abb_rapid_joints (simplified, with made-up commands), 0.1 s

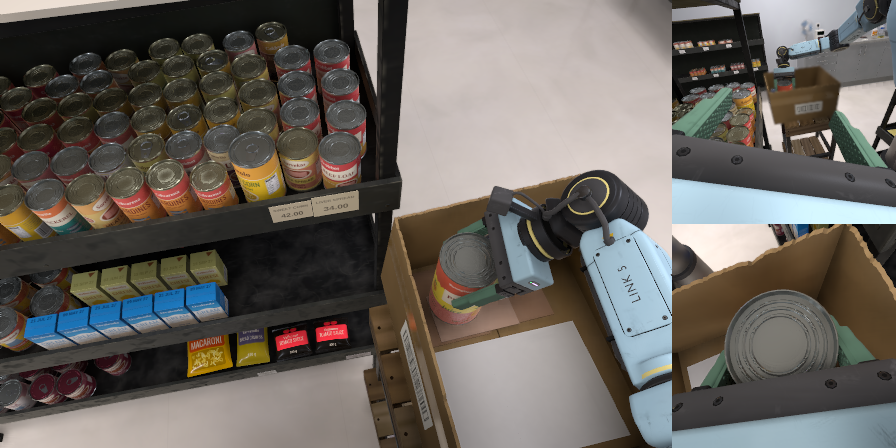R joints -18 62 14 87 -74 85 -95, 309 -468 1064, 10 66 -75, 99 -16 0, 83. L joints 26 36 -16 112 122 -74 107, 374 105 1318, -13 -99 -7, -94 15 -31, 110. Torso joints 516. Camera 48 -287 1675, 52 -3 -85, -17 -98 -6
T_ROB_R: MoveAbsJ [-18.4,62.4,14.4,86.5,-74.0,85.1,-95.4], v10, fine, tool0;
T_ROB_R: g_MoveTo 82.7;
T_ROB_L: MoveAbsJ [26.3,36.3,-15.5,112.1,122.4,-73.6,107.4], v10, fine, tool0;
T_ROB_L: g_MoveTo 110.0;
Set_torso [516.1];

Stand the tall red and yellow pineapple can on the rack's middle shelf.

T_ROB_R: MoveAbsJ [-23.4,65.9,23.5,91.9,-70.3,88.1,-89.8], v400, fine, tool0;
T_ROB_R: g_MoveTo 72.7;
T_ROB_L: MoveAbsJ [26.2,36.4,-15.4,112.1,122.4,-73.6,107.4], v10, fine, tool0;
